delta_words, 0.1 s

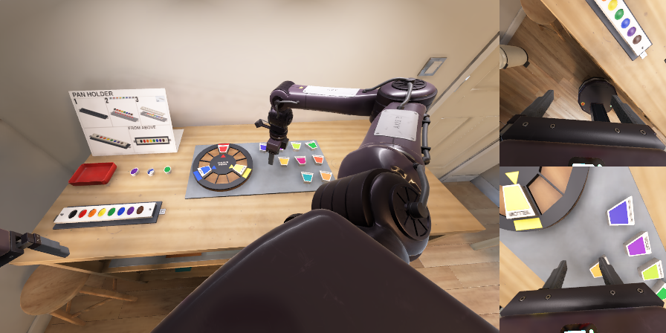R 109 545 509, 0 100 0, 46 0 89, 61. L -447 394 46, 0 100 0, 72 0 69, 110. Base. Head -44 50. Camera 621, 0 77 64, 100 0 0

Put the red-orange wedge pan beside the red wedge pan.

R right 59 away 9 ccw 6 L right 0 tipaway 0 E500500
